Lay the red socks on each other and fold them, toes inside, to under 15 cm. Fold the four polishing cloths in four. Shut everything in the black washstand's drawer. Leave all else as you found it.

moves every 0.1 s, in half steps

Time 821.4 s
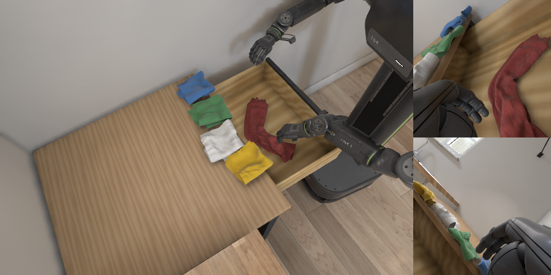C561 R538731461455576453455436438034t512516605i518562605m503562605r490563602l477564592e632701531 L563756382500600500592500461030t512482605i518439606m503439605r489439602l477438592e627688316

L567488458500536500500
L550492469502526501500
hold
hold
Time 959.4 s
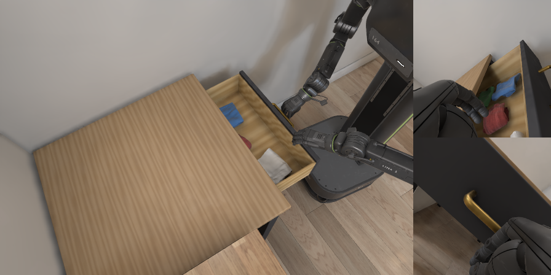C561 R572783422481598490415478453000t512533605i518541605m503537604r489542602l477544592e635725500 L571740369471594519579535450030t513482605i517439605m503439605r489439602l477437592e663697308

R431498463
R431498463t500504499
R430498465e431512467
R430498465
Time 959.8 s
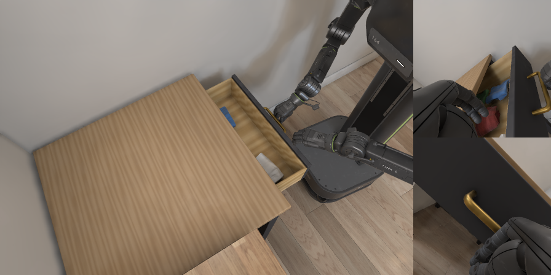C561 R562783417481598490415478453000t512533605i518541605m503536604r489542602l477544592e628727495 L571740369471594519579535450030t513482605i517439605m503439605r489439602l477437592e663697308

R430498465
R430498465
R430498465
R430498465
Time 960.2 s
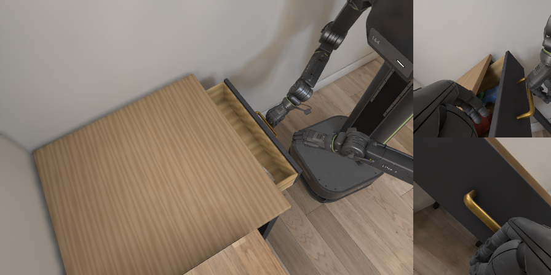C561 R553783411481598490415478452000t512533605i518541605m504536604r489542602l477544592e619729489 L571740368471594519579535450030t513482605i517439605m503439605r489439602l477437592e663697308

R432498465
R432498465
R432498465
R430498465
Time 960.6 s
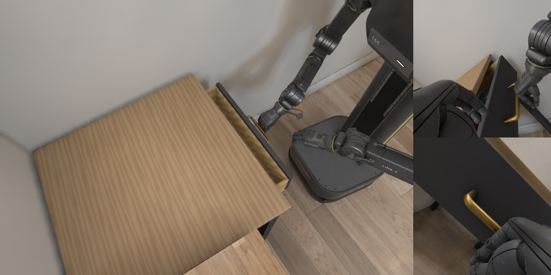C561 R545783407480598490415478452000t512533605i518541605m504536604r489542602l477544592e612729483 L571740368471594519579535450030t513482605i517439605m503439605r489439602l477437592e663697308

R436498467
R446498473
R458498481
R466498484
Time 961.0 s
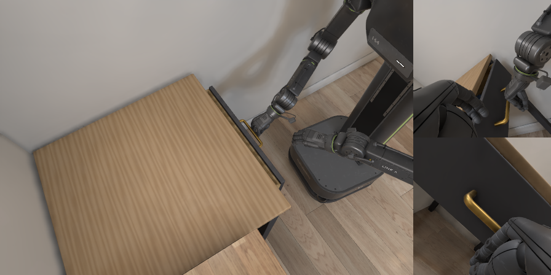C561 R536783402481598490415478452000t512533605i518541605m504536604r489542602l477544592e606728477 L571740368471594519579535450030t513482605i517439605m503439605r489439602l477437592e663697308

R472498489
hold
R484498496
hold
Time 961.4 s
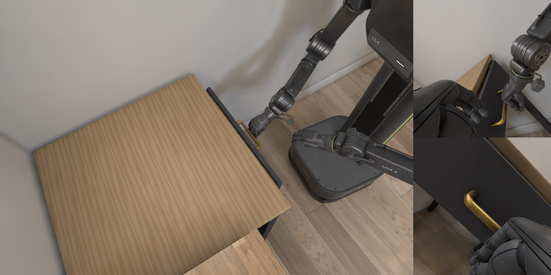C561 R534783401480598490415478452000t512533605i518541605m504536604r489542602l477544592e605728476 L571740368471594519579535450030t513482605i517439605m503439605r489439602l477437592e663697308

hold
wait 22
R480498492
R469498487
R458498481
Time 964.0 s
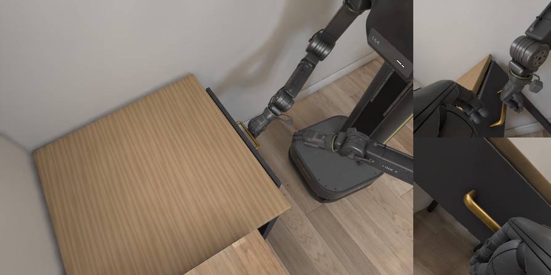C561 R532783400480598490415478452000t512533605i518541605m504536604r489542602l477544592e604728474 L571740368471594519579535450030t513482605i517439605m503439605r489439602l477437592e663697308

R455498479
R453498478e454484470
R455498479
R458498481
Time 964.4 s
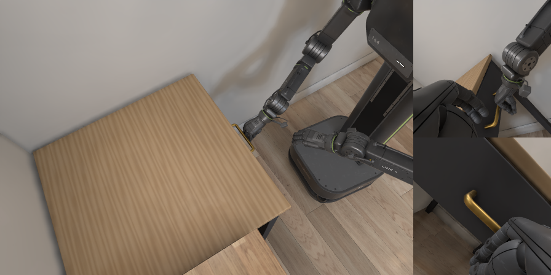C561 R527783397480598490415478452000t512533605i518541605m504536604r489542602l477544592e599726470 L571740368471594519579535450030t513482605i517439605m503439605r489439602l477437592e663697308

R464498483
R467498486
R470498488
R474498489
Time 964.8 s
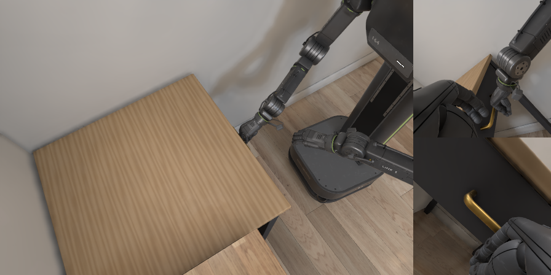C561 R522783394480598490415478452000t512533605i518541605m504536604r489542602l477544592e595725467 L571740368471594519579535450030t513482605i517439605m503439605r489439602l477437592e663697308

R478498491
R479498493
R481498494t500503499
hold
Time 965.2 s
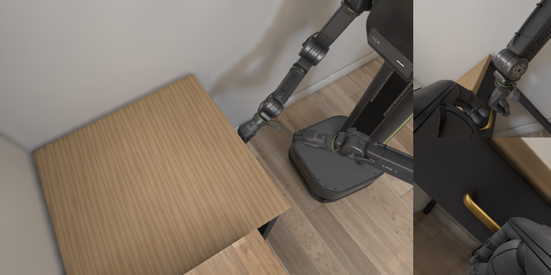C561 R521783394480597490415477453000t513532605i518541605m504534603r489541602l477544592e594724465 L571740368470594519579535450030t513482605i517439605m503439605r489439602l477437592e663697308

Rm499508502r500501500
hold
hold
Rt500504499
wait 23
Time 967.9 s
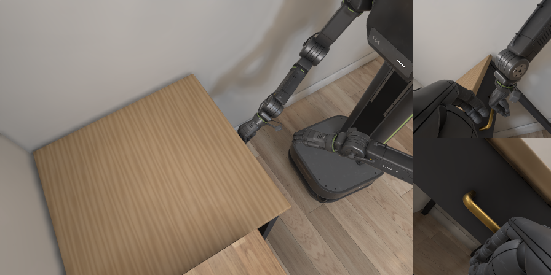C561 R521783394479597490415476453000t513532605i518541605m504533602r490540601l477544592e595725465 L571740368470594519579535450030t513482605i517439605m503439605r489439602l477437592e663697308

R504498506500498494500 L505500498501496498500t500502500i500498500m500498500r500498500l500498500
R527496520m498510504 L514496497501492498500r500497500
R548496531500498496500t500499499i500505501m498512503r500506501l500504500 L523494497500490500500t500506500i500495500m500494500r500494500l500495500
R564494539501500498500t500500499i500503500m499507502r500503500l500503500 L531490498500488500500t500502500i500498500m500498500r500498500l500498500
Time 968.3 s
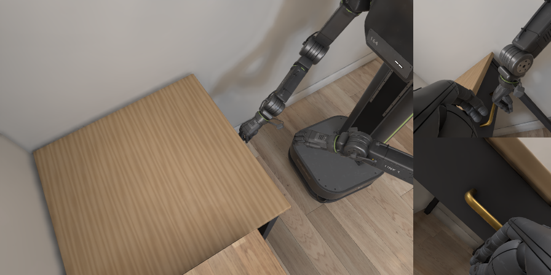C561 R525783396481598489415478452000t513533605i518542606m502543605r489544602l477545592e597726469 L572739367470594518581535453037t513485605i518436605m503436605r489435602l477434592e666698308

R571484542498500504500t501494499i499504499m500509500r500507500l500507500 L538486498499488502500t500507500i500494500m500494500r500494500l500494500
R566472545496500505500t501499500i500506501m501502500r500502500l500502500 L539486495499486502500t500502500i500498500m500499500r500499500l500498500
R560466542495500507500t501494500i500509500m501506500r500506500l500505500 L539488490499488502500t500507500i500493500m500493500r500493500l500493500
R556464543494500508500t500498500i500506500m501502500r500503500e549504566 L537490489499488502500t500501500i500499500m500498500r500499500l500498500
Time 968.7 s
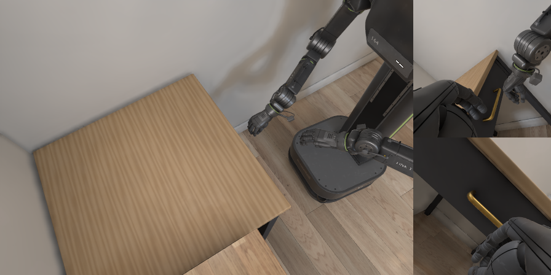C561 R535779403478597488416474453008t513529604i518549606m503549605r489549602l477550592e606728479 L578737366468594516584535458046t512490605i518431605m503431605r489431603l476428592e673698309

R556464543494500508500t499494500i500508499m500507500r500508500l500506500 L537490489501488503500t500507500i500494500m500493500r500493500l501496500
R556462543494500508500t499499500i500502500m500502500r500502500l500503500 L537488489501486503500t500502500i500498500m500498500r500498500l500499500
R554458542496500509500t499494500i500507500m500506500r500506500l500507500 L537488489502488501500t500507500i500493500m500493500r500493500l500494499
R548452541496500509500t500498500i500502500m500502500r500502500l500503500 L537488489500488500500t500503500i500497500m500498500r500498500l500497499
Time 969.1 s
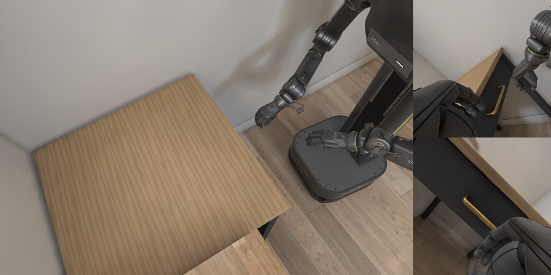C561 R543773409473595485417469454018t512524604i518554605m503554605r489555602l477556592e614728489 L584736364467593514586536465057t512495605i518426605m503426605r489425603l476424591e680696309

R543448537496500509500t500492500i500507500m500507500r500508500l500508500 L537490489500488500500t500508500i500493500m500493500r501493500l500493498
R541446537494500508500t500498500i500502500m500502500r500502500l500502500 L537490489499488502500t500503500i500497500m500497500r501497500l500498499
R541444537494500508500t500493500i500507500m500507500r500506500l500506500 L537488489501488503500t500508500i500492500m500492500r500492499l500494498
R540444538494500508500t500499500i500502500m500502500r500501500l500501500 L537488489501490503500t500503500i500496500m500496500r500496499l500497499
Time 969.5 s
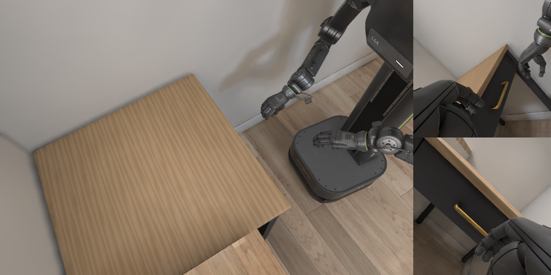C561 R550764415469593482419464454028t512519604i518560605m503560605r489560602l476562592e621727497 L590734362465593512588537470071t512502605i518419606m503419605r490419602l477419589e687693309

R541444537494500508500t500493500i500507500m500507500r500507500l500507500 L534488490499490502500t500508499i500492499m500492500r500492500l500494497
R539448536496500509500t500489500i500510500m500510500r500510500l500511500 L532488490499490502500t501507498i500493499m500492500r500492500l500494497e532474496
R528462527t500484500i500515500m500515500r500515500l501513499 L525492493e523478497
Rt500482500i500517500m500517500r500516500l501513497 Lt500504499
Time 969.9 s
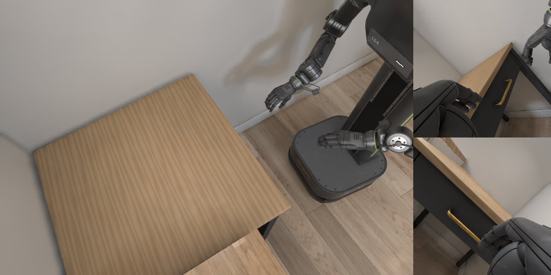C561 R555757420465592481420460455053t512507605i518573606m503572605r489573603l477574592e627724504 L594733361464593510589538475081t513509603i518411604m503411605r489411602l477413586e692690308

Rt500482499i500517499m500518500r500518500l500513495 L506498500500498500500
Rt500486499i500513499m500515500l500512495
Ri500508499
Rr500504499l500504498
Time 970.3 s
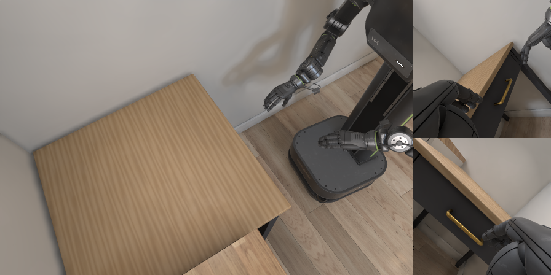C561 R555756420464591481420460455081t512491604i518588604m503589606r489587603l477585587e628723505 L595732360464593510589538475081t512511603i518412605m503411605r489410602l476412586e693689308

hold
hold
hold
hold
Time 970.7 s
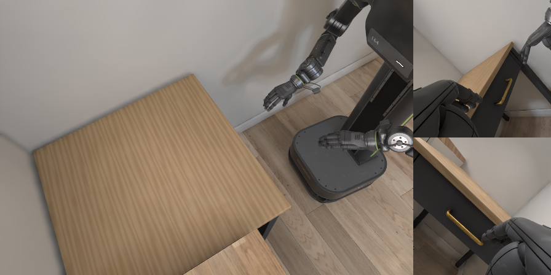C561 R555756420464591481420460455081t512490603i518589604m503590606r489590602l477588586e628723505 L595732360464593510589538475081t512511603i518412605m503411605r489410602l476412586e693689308

hold
hold
hold
hold
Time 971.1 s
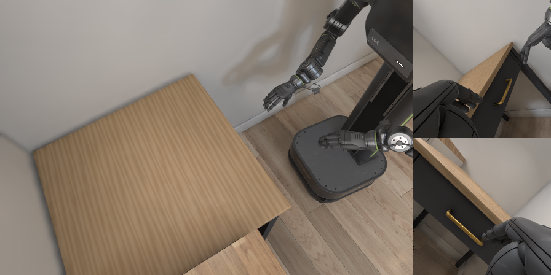C561 R555756420464591481420460455081t512490603i518589604m503590606r489590602l477588586e628723505 L595732360464593510589538475081t512511603i518412605m503411605r489410602l476412586e693689308

done
